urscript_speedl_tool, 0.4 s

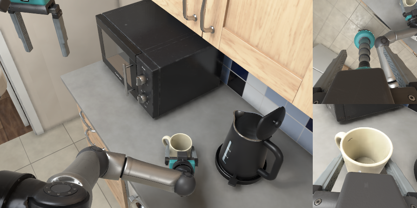R 81 904 646, 2 48 88, 100 1 -3, 77. L -252 408 572, 0 100 0, 98 0 -20, 80. Camera 1861, 0 72 69, 100 1 0

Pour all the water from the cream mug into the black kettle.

speedl(in_tool([-0.002, 0.001, 0.001, 0.00, 0.00, 0.00]), a=5) # right
rq_move(0) # right
speedl(in_tool([0.000, 0.000, 0.000, 0.00, 0.00, 0.00]), a=5) # left
rq_move(0) # left
